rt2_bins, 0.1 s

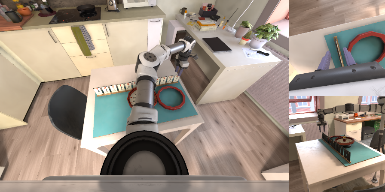R 861 -256 872, 0 1 -100, -98 -21 0, 40. Base. Head 0 54. Camera 243 0 1422, 59 0 -81, 0 -100 0

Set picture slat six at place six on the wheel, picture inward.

0 128 128 121 128 128 128 162 128 128 128 128 128
